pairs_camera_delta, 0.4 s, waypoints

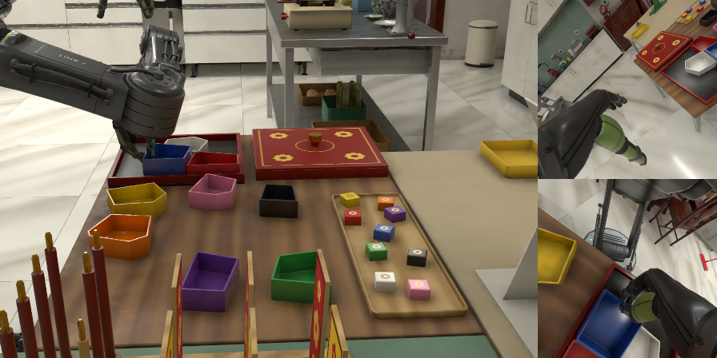R -249 -51 1345, 31 88 35, -95 30 8, 0, tips 15 39 124, 24 53 125, 6 53 125, -10 42 56, -22 41 51. L -355 -407 1630, 1 93 37, -100 -1 5, 96, tips 15 12 123, 21 -106 124, 4 -106 125, -13 -107 122, -28 -104 102. Base. Camera 495, -1 -93 -37

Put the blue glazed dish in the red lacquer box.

R: position x=+4 y=+13 z=+5 rotation rx=+0.0 ry=+0.0 rz=-0.1 grip=+1 thumb thumb_x=+2 thumb_y=+16 thumb_z=-7 index index_x=-2 index_y=-7 index_z=-3 middle middle_x=+0 middle_y=-7 middle_z=-3 ring ring_x=+0 ring_y=+0 ring_z=+0 little little_x=+0 little_y=+0 little_z=+0 | L: position x=+0 y=+0 z=+0 rotation rx=+0.1 ry=+0.1 rz=-0.1 | base forward=+0 left=+0 turn_left=+0.0
